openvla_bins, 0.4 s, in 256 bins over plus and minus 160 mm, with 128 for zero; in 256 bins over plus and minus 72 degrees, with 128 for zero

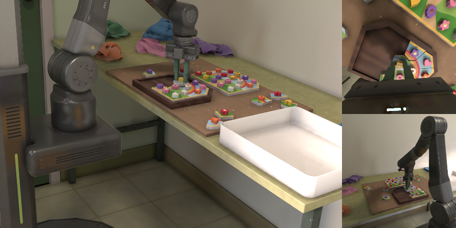R 36 -131 1809, -4 92 38, 93 17 -32, 22. Base. Camera 632, 4 -92 -38

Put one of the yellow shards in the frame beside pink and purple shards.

128 137 130 128 128 128 28 128 128 128
